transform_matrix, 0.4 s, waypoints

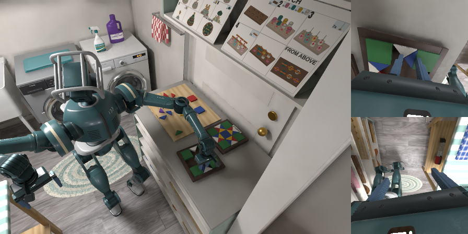R 307 -370 313, 0 0 -100, 0 -100 0, 110. L 583 307 39, 0 0 -100, -34 -94 0, 33. Base. Camera 912 -261 1099, -49 50 -72, 71 70 0
right matrix: 1.000 0.000 0.000 0.307 0.000 -1.000 -0.001 -0.370 0.000 0.001 -1.000 0.313; gripper: 0.110
left matrix: 0.940 -0.341 -0.005 0.583 -0.341 -0.940 -0.001 0.307 -0.004 0.002 -1.000 0.039; gripper: 0.033
base: 0.000 0.000 0.000

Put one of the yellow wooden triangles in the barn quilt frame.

right matrix: 1.000 0.001 0.000 0.307 0.001 -1.000 -0.001 -0.369 0.000 0.001 -1.000 0.313
left matrix: 0.941 -0.338 -0.006 0.571 -0.338 -0.941 0.002 0.318 -0.007 0.000 -1.000 0.056
base: 0.000 0.000 -0.001
